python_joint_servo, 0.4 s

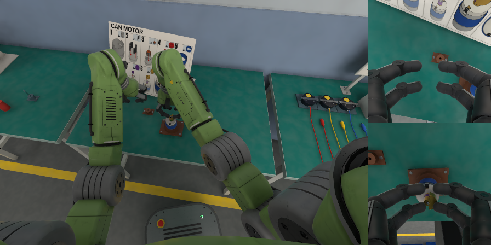R joints -22 -1 80 31 125 143 -106, 515 -20 94, -1 1 -100, -31 -95 0, 10, tips 18 -13 131, 18 13 130, -18 13 136, -18 -14 136. L joints -8 -10 78 54 136 125 -134, 586 130 140, 36 -5 -93, -13 -99 0, 22, tips 19 19 130, 18 -19 130, -18 -19 130, -18 19 130. Torso joints 633. Base. Camera 101 -9 685, 52 -8 -85, -15 -99 0
right.servo_j([-0.382, -0.010, 1.392, 0.540, 2.173, 2.494, -1.852])
right.gripper.move(0.010)
right.move_thumb(0.018, -0.013, 0.131)
right.move_index(0.018, 0.013, 0.130)
right.move_middle(-0.018, 0.013, 0.136)
right.move_ring(-0.018, -0.014, 0.136)
left.servo_j([-0.134, -0.178, 1.370, 0.935, 2.372, 2.190, -2.337])
left.gripper.move(0.022)
left.move_thumb(0.019, 0.019, 0.130)
left.move_index(0.018, -0.019, 0.130)
left.move_middle(-0.018, -0.019, 0.130)
left.move_ring(-0.018, 0.019, 0.130)
torso.move(0.633)
base.move(0.000, 0.000, 0.000)

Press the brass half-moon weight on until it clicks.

right.servo_j([-0.362, -0.147, 1.601, 0.634, 2.123, 2.536, -1.913])
right.gripper.move(0.060)
right.move_thumb(0.018, -0.039, 0.140)
right.move_index(0.018, 0.040, 0.141)
right.move_middle(-0.018, 0.041, 0.141)
right.move_ring(-0.018, -0.041, 0.141)
left.servo_j([-0.135, -0.184, 1.373, 0.939, 2.371, 2.191, -2.337])
left.move_middle(-0.018, -0.018, 0.130)
